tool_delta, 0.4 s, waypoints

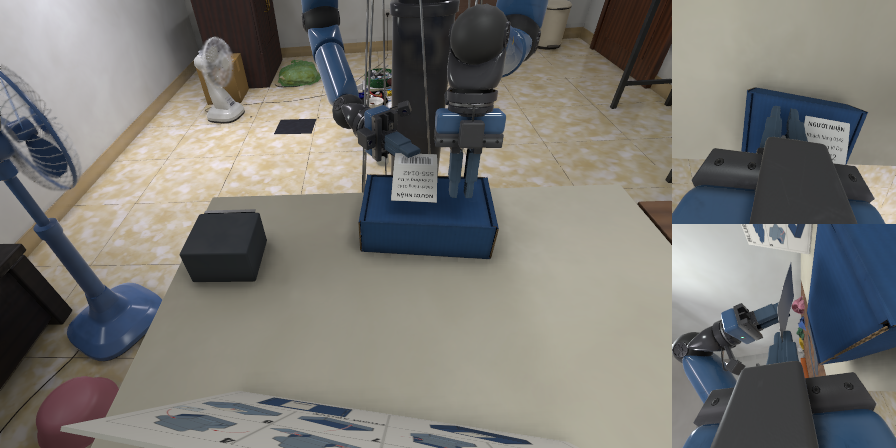R 107 385 630, 49 1 -87, -1 100 0, 0. L 172 384 512, -5 97 -25, -99 -1 16, 12. Base. Camera 1323, -5 65 75, 100 8 0

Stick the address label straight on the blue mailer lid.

R500513499500499501499 L498517503500500500499 B500500500
